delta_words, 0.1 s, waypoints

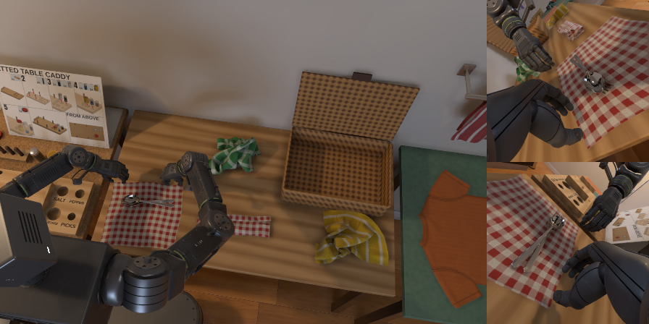R -250 1371 607, 0 100 0, -99 0 13, 29, tips 12 19 105, 18 60 105, 3 61 105, -10 61 102, -23 62 92. L -460 1371 617, 1 100 0, -100 1 1, 30, tips 13 -18 104, 18 -60 105, 4 -61 105, -11 -61 102, -23 -63 91. Base. Camera 1420, 1 89 45, 100 -1 0

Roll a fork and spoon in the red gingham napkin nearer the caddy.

R down 19 tipaway 0t500500500i500500500m500500500r500500500l500500500 L down 20 away 1 tipaway 0 open 1t500500500i500500500m500500500r500500500l500500500 B500500500
